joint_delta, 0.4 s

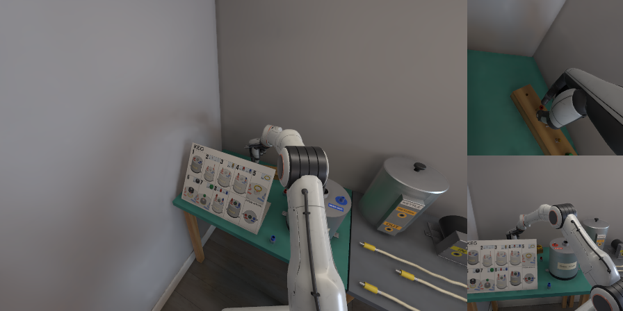R joints 4 50 67 11 33 -39, 867 3 84, 0 0 -100, 98 21 0, 6, tips 22 47 177, 22 86 178, 9 62 105, -14 58 94, -30 55 85. Torso joints 467. Base. Camera 29 153 786, 79 -3 -62, -4 -100 0

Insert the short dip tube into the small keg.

R499510503512484496499t500500500i500500500m500500499r500501499l500501500 B500500500
